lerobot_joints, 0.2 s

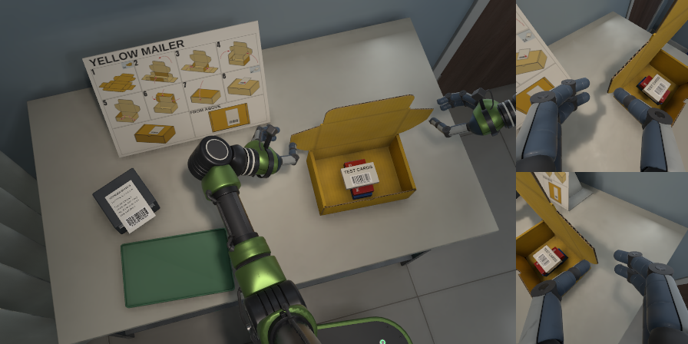R joints 19 28 55 56 -109 8, 652 -215 982, 49 60 -63, 77 -63 0, 34, tips 0 -26 145, 12 25 147, -12 25 146. L joints 15 17 71 60 -103 19, 631 176 984, 56 -53 -63, -69 -73 0, 34, tips 0 26 146, 12 -26 147, -12 -25 147. Torso joints 778. Base. Camera 158 316 2144, 33 -6 -94, -14 -99 1
{"right_j1.pos": 18.5, "right_j2.pos": 27.7, "right_j3.pos": 55.1, "right_j4.pos": 55.8, "right_j5.pos": -108.9, "right_j6.pos": 7.6, "right_grip.pos": 27, "right_thumb_x.pos": 0.0, "right_thumb_y.pos": -26.0, "right_thumb_z.pos": 145.4, "right_index_x.pos": 11.5, "right_index_y.pos": 25.1, "right_index_z.pos": 146.6, "right_middle_x.pos": -11.5, "right_middle_y.pos": 25.3, "right_middle_z.pos": 146.4, "left_j1.pos": 14.9, "left_j2.pos": 17.2, "left_j3.pos": 71.4, "left_j4.pos": 59.8, "left_j5.pos": -102.9, "left_j6.pos": 18.7, "left_grip.pos": 27, "left_thumb_x.pos": 0.0, "left_thumb_y.pos": 26.1, "left_thumb_z.pos": 145.7, "left_index_x.pos": 11.5, "left_index_y.pos": -25.9, "left_index_z.pos": 146.9, "left_middle_x.pos": -11.5, "left_middle_y.pos": -24.9, "left_middle_z.pos": 146.8, "t1.pos": 777.6, "forward.pos": 0.0, "left.pos": 0.0, "turn_left.pos": 0.0}

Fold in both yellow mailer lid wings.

{"right_j1.pos": 15.2, "right_j2.pos": 28.2, "right_j3.pos": 53.8, "right_j4.pos": 55.9, "right_j5.pos": -109.7, "right_j6.pos": 5.4, "right_grip.pos": 24, "right_thumb_x.pos": 0.0, "right_thumb_y.pos": -24.2, "right_thumb_z.pos": 145.4, "right_index_x.pos": 11.5, "right_index_y.pos": 23.0, "right_index_z.pos": 146.6, "right_middle_x.pos": -11.5, "right_middle_y.pos": 24.3, "right_middle_z.pos": 146.4, "left_j1.pos": 11.1, "left_j2.pos": 18.3, "left_j3.pos": 69.1, "left_j4.pos": 60.7, "left_j5.pos": -102.8, "left_j6.pos": 16.9, "left_grip.pos": 23, "left_thumb_x.pos": 0.0, "left_thumb_y.pos": 23.1, "left_thumb_z.pos": 144.7, "left_index_x.pos": 11.5, "left_index_y.pos": -24.0, "left_index_z.pos": 147.2, "left_middle_x.pos": -11.5, "left_middle_y.pos": -22.9, "left_middle_z.pos": 146.8, "t1.pos": 777.5, "forward.pos": 0.1, "left.pos": 0.0, "turn_left.pos": 0.0}
